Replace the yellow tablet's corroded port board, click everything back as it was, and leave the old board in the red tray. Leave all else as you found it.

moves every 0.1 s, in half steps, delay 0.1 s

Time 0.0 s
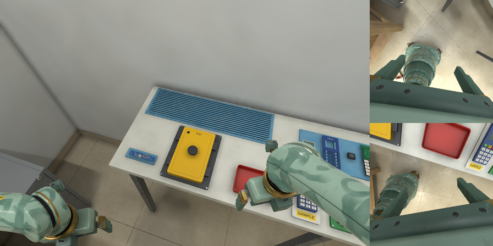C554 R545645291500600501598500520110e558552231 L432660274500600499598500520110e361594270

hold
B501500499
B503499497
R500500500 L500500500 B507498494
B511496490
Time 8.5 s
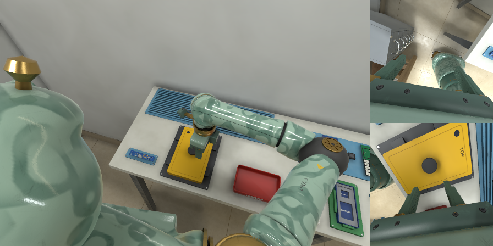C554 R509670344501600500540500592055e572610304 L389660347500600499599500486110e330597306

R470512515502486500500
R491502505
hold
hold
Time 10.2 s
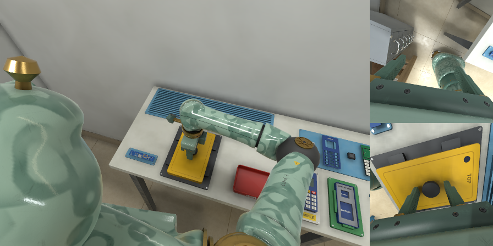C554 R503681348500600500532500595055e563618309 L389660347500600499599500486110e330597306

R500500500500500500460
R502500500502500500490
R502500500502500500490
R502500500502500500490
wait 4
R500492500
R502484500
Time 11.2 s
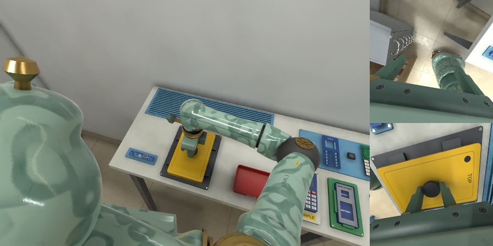C554 R503681348500600500532500595037e563618309 L389660347500600499599500486110e330597306

R502474500
R506462503
R523472511
R548482524
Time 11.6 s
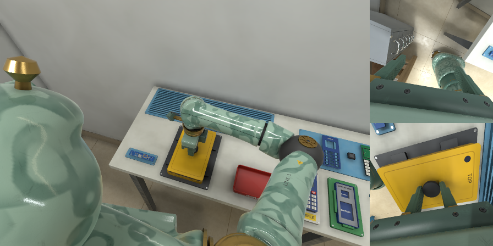C554 R504677348500600501532499595037e564616309 L389660347500600499599500486110e330597306

R572488537 L500500500
R586492540
R592496543500500500500
R593498545
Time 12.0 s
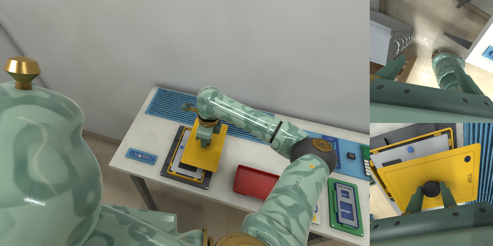C554 R518674355500600500532500595037e569614305 L389660347500600499599500486110e330597306

R591500545
R593502545
R592506543
R594508543
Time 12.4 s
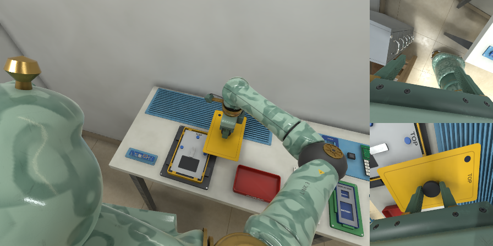C554 R538674365499600500531501595037e573614302 L389660347500600499599500486110e330597306

R592512543
R586518542
R572526537
R553532524
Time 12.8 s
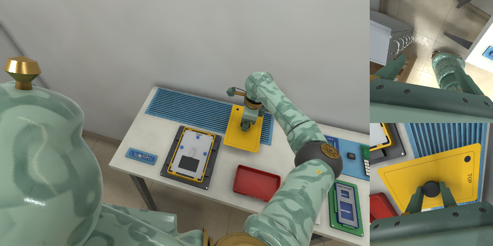C554 R557677374499600499532501595037e570615304 L389660347500600499599500486110e330597306

R525528513
R505522505
R500516500
R500510498
